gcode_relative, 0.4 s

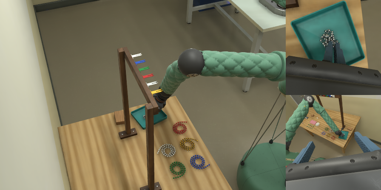R 719 -13 809, -6 84 -54, 100 5 -4, 110. L 759 477 33, 37 22 -90, 50 -86 0, 6. Camera -22 1645 1532, 42 -59 -69, -83 -56 -3

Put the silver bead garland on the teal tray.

T2 G91 G1 X-0.2 Y-0.6 Z1.1 A0.0 B0.0 C0.0 S36.4
